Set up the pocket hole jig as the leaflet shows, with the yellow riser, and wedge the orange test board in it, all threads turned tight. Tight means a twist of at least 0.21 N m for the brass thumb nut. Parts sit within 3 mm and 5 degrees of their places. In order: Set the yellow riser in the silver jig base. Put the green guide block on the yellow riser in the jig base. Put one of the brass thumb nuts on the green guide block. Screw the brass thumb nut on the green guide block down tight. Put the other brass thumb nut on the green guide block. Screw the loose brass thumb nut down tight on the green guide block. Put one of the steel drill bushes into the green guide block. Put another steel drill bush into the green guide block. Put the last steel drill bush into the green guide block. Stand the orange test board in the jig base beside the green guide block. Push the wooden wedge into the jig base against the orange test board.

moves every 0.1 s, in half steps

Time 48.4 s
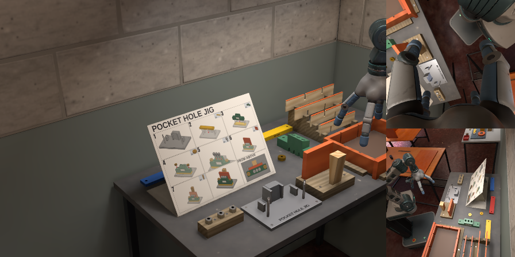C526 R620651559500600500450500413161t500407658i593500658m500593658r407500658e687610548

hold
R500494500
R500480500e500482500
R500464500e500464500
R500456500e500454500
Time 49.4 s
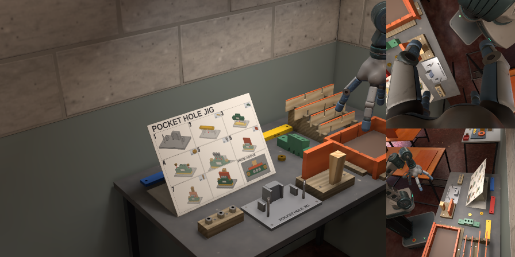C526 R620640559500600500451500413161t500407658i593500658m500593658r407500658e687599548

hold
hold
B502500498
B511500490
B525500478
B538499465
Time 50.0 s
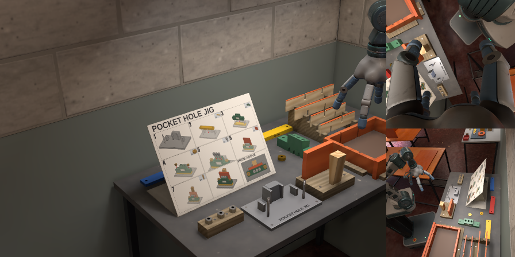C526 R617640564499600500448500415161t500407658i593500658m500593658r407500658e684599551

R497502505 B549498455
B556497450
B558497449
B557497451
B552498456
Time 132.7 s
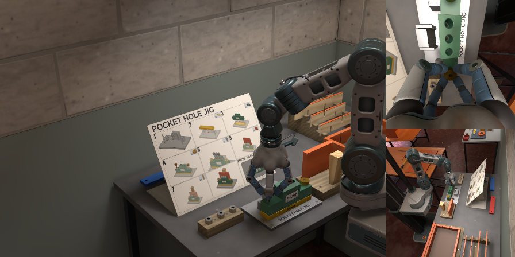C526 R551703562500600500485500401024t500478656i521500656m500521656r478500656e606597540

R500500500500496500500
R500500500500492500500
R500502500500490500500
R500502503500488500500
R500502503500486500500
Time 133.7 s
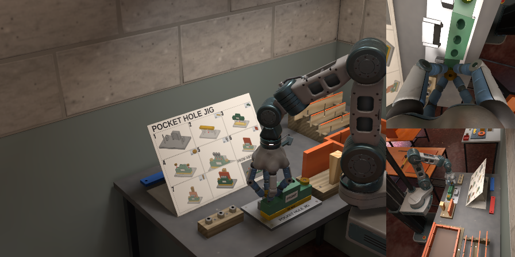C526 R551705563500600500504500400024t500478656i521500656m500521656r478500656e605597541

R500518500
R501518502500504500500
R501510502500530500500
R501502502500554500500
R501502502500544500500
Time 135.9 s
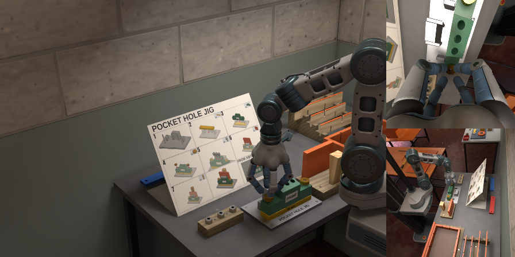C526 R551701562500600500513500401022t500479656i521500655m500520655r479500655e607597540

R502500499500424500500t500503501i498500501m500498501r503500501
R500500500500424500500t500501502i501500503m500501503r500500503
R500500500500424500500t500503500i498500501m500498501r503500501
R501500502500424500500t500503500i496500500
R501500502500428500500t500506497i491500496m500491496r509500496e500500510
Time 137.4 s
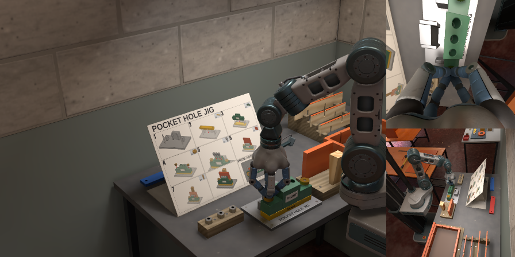C526 R551705563500600500484500401004t500489654i511500654m500511654r489500654e605597541

R502512499500624500500t500501500i496500498m500495498r504500498
R502512499499624498500i497500499m500496499
R500512500499624498500m500496498
R500512500500624500500
R500512500500624500500
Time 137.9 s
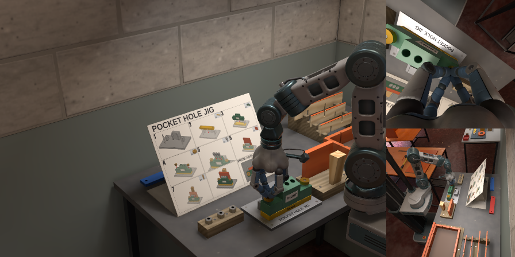C526 R551705562500600501404500471004t500489654i511500654m500511654r489500654e604598537

R500512500500624500500m500497499
R498512501500624500500i498500499r503500499
R498512501500624500500
R498512501500624500500
R498512501500624500500t500500501
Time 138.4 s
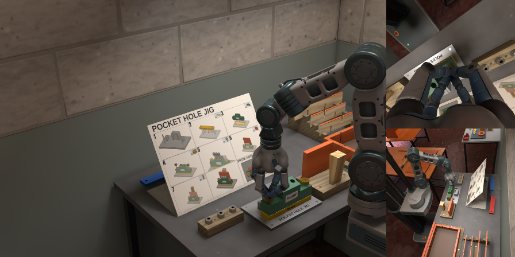C526 R551705562500600500432500573004t500489654i511500654m500511654r489500654e603598535

R498512501500624500500m500498499r502500499
R500512503500624500500
R500512503501626502500i499500499
R500512503501626502500i499500500m500498500
R501512502502624499500t500499501m500499500r501500500
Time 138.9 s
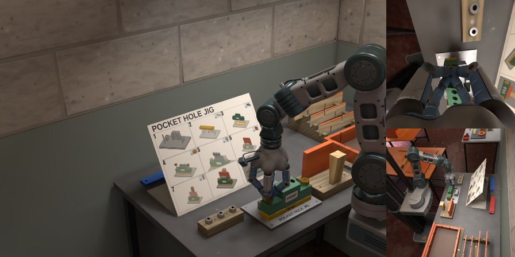C526 R551705562500600500537501593004t500489655i512500655m500511655r489500655e602598533

R501512502502624499500i499500500
R501512502502624499500
R501512502500624500500
R503512503500624500500i500500501m500500501e494506492
R501510502502616499500t500498501r500500501e494508489
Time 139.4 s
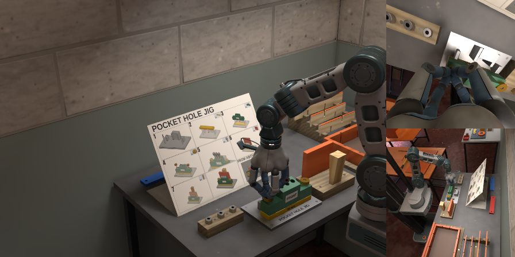C526 R551705562499600500600501509004t500488655i512500655m500511655r489500655e602599531

R503510500502576499500
R503510500499530498500i501500500m500501500
Rt500498501i502500501m500502501r498500501
Ri503500501m500503501
R503508500502494499500m500502501
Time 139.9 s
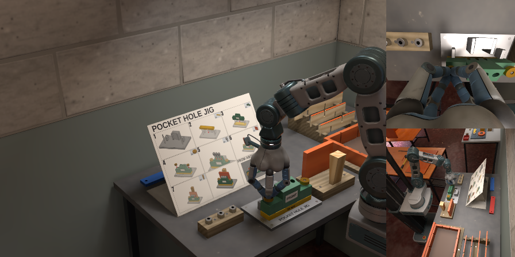C526 R551705562499600500599501487005t500488655i512500655m500512655r489500655e602600531

R503500500502454499500i502500501
R501492502499408498500m500500501r499500500
R501492502499386498500i499500500m500499500r501500500
R500496500500382500500t500497502i503500502m500503502r496500502
R500498500500382500500
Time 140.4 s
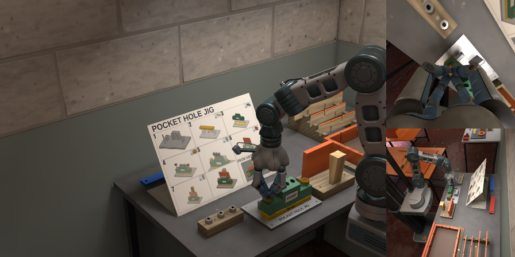C526 R551703562500600500574500567010t500485657i515500656m500514657r486500657e603599531

R500500500500382500500t500498501
R501500502500382500500
R500500500500382500500m500501500
R500500500500382500500
R500500500499382498500e500500503
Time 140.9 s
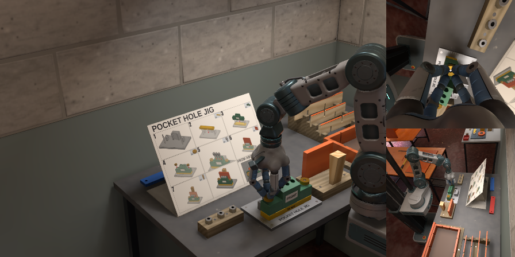C526 R551703562500600501476499597014t500484657i516500658m500516658r484500658e603598533

R500500500499382498500
R500500500500382500500
R501500502498382501500
R501500502500382500500
R500500500500382500500
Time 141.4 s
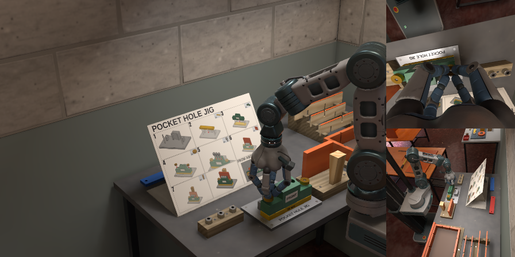C526 R551703562500600500403499524014t500484657i516500658m500516658r484500658e604598534

R500500500499382498500e498498507
R500500500499382498500
R500500500500382500500
R500500500500382500500
R500500500500382500500
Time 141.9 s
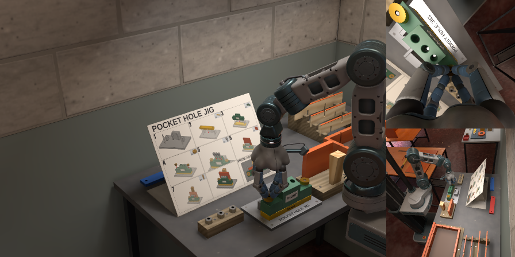C526 R551703562500600500433500425014t500484657i516500658m500516658r484500658e605597537

R500500500500382500500
R501502502500382500500e505500512
R501508502500382500500
R500512500500398500500
R498512501500480500500
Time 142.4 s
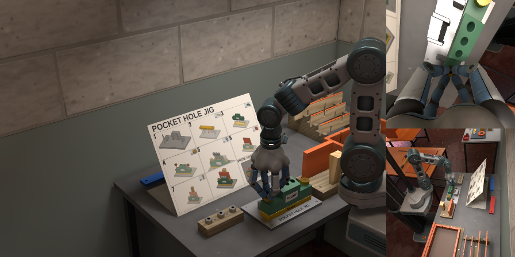C526 R551705562500600500523500403014t500484657i516500658m500517657r484500657e605597542

R500512500500568500500
R502514499500614500500
R500514500500624500500
R500514500500626500500e485504481
R500514500499626498500e485504481
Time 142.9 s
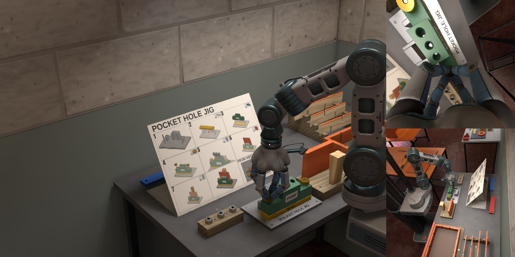C526 R551705562499600500430499428014t500484657i516500657m500517657r484500657e604597538

R500514500499626498500
R500514500500626497500
R500514500500626497500r498500501
R500514500500624500500
R500514500500624500500m500500501
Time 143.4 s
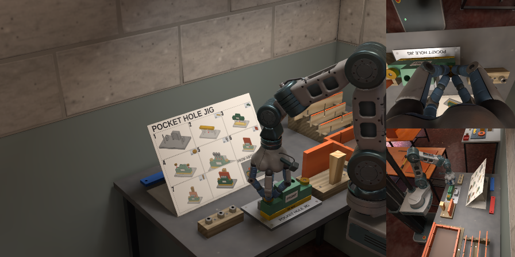C526 R551705562499600500405499531014t500484657i516500657m500517657r484500657e603598535

R500514500499626498500
R500514503499626498500t500499501
R501514502499626498500
R501514502500626500500
R501514502500626500500
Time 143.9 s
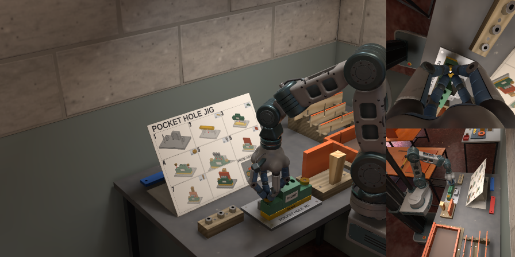C526 R551705562499600500487500599014t500484658i516500657m500516657r484500657e602598533

R501514502500626500500r498500502
R501514502499626498500
R501514502499626498500
R501514502500626500500
R503514500500626500500m500501501r497500501
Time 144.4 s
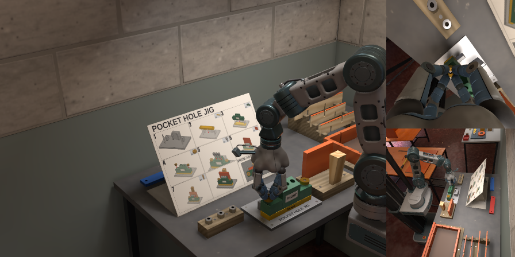C526 R551705562500600500584500554014t500483658i516500657m500516657r484500657e602599532

R501514502500624500500
R500512500500624500500
R500512500502618499500
R500510500502576499500
R500510500500530500500t500499500i501500501r497500502
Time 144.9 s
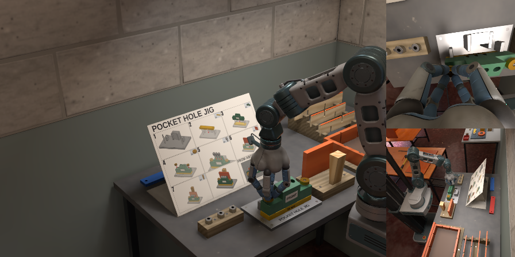C526 R551705562500600500595500470014t500484658i516500657m500516657r484500657e602599531

R500510500500508500500
Rm500502501
hold
R500510500500494500500
R500502500500452500500e501502494
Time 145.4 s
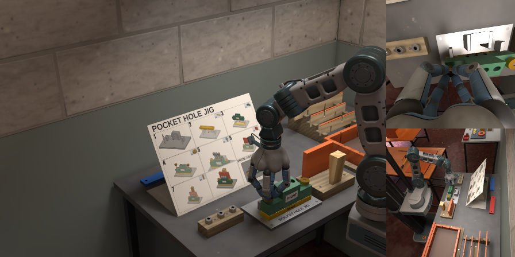C526 R551705562500600500597500475014t500483658i516500658m500516658r484500658e602599531

R500492500500406500500
R502492499500384500500t500501500r497500501
R501496502500378500500m500500499r500500499
R501500502500378500500i500500499m500499499r502500499
R500500500500378500500r502500499
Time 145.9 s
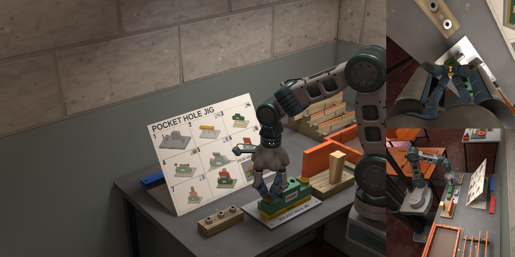C526 R551704562500600500576500564015t500484658i517500658m500517658r482500658e603599531

R500500500500378500500
R501500502500378500500
R501500502499378498500e498500501
R500500500499378498500
R499500498500378500500
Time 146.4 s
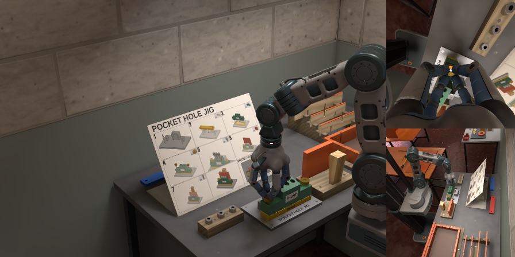C526 R551704562500600500465500594014t500484658i517500657m500517657r483500658e603598532

R500500500500378500500
R501500502500378500500
R500500500499378498500
R500500500499378498500
R500500500500378500500
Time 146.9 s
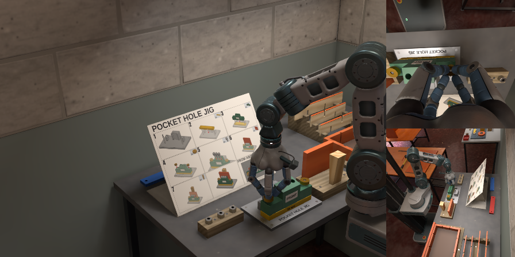C526 R551703562500600500400500509014t500484658i517500657m500517657r483500658e604598535

R500500500500378500500e502500506
R500500500500378500500
R500500500500378500500
R501500502500378500500
R501502502499378498500
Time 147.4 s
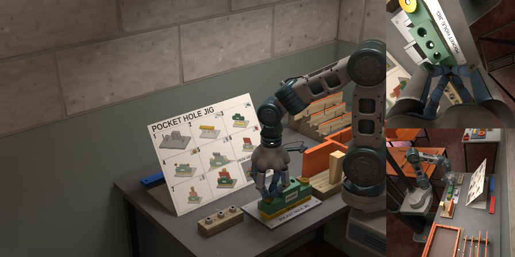C526 R551703562500600500449500414014t500484658i517500657m500517657r483500658e605597538

R500502500500378500500e500498513
R500508500500378500500
R502512499500394500500
R498514501500478500500
R500512500500568500500
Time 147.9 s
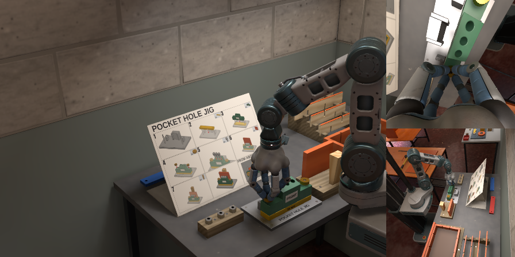C526 R551705562500600500518500402014t500484657i517500657m500517657r483500657e605597541

R500512500500614500500t500499500
R500512500499624498500
R500512500499626498500e486506483
R500512500500626500500t500499501i499500501e488506482
R500512500500626500500e489504486
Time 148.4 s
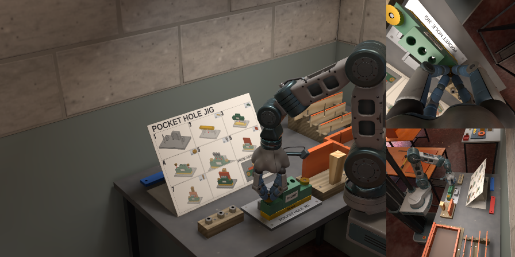C526 R551705562499600500416500446014t500484657i517500657m500517657r484500657e604598537

R501512502499624498500
R500512500499624498500t500498501
R500512500500626500500
R501512502500626500500m500499501
R501512502500626500500
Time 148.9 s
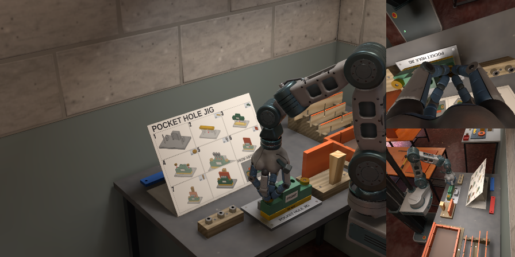C526 R551705562500600500414500552014t500484657i516500658m500516658r483500657e603598535

R501512502500626500500
R501514502500626500500t500498501
R501514502499626498500
R501514502499626498500
R500514500499626498500
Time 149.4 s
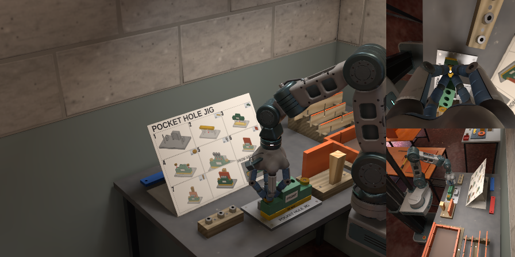C526 R551705562500600500499500600013t500483657i516500658m500516658r483500657e602598533

R502514499500626500500i500500499
R500514500500624500500m500501500
R500514500499624498500
R500514500499626498500
R500512500500626500500
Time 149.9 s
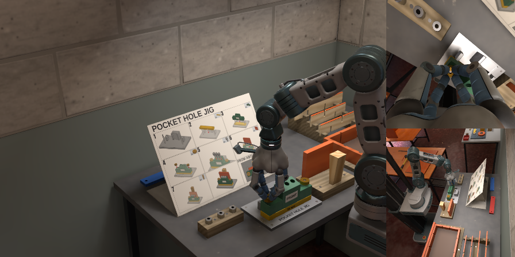C526 R551705562500600500594500535014t500484657i516500657m500516657r484500657e602599532

R500512500502626499500
R500510500502616499500t500498502i500500501r500500501
R500510500500576500500
hold
hold
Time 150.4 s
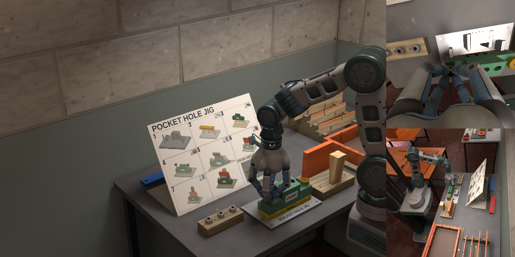C526 R551705562499600500595501470014t500484658i516500658m500516657r484500658e602599531

hold
R500502500500452497500e498504494
R500492500500404497500
R502492499500382500500t500498500
R501496502500378500500t500500499
